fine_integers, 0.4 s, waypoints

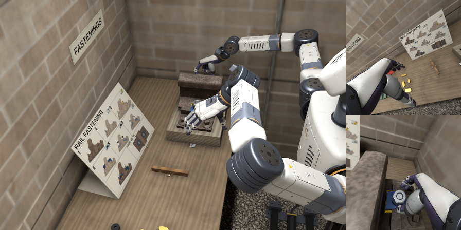R 452 -658 166, 18 29 -94, 85 -53 0, 51, tips 11 14 124, 24 80 125, 7 81 125, -10 40 66, -22 39 59. L 445 -69 400, 0 0 -100, -100 0 0, 96, tips 15 12 123, 21 -106 124, 4 -106 125, -13 -107 122, -28 -104 102. Base. Camera 457 796 1223, 8 -74 -66, -100 -6 -6
45247,-65821,16553,-25712,-14211,-4519,5118,1120,1392,12427,2413,7966,12503,684,8055,12496,-1003,4013,6574,-2165,3924,5910,44497,-6886,40016,-22216,22207,-16,9600,1502,1196,12309,2112,-10563,12425,395,-10617,12531,-1257,-10692,12153,-2816,-10436,10223,0,0,0

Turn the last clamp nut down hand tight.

45146,-65131,16527,-25695,-14188,-4492,5261,1514,1285,12446,2414,8059,12501,684,8111,12494,-1009,4009,6541,-2141,3926,5912,44603,-6859,39904,-22214,22212,3,9600,1502,1196,12309,2112,-10563,12425,395,-10616,12531,-1257,-10692,12153,-2816,-10435,10223,-2,8,3
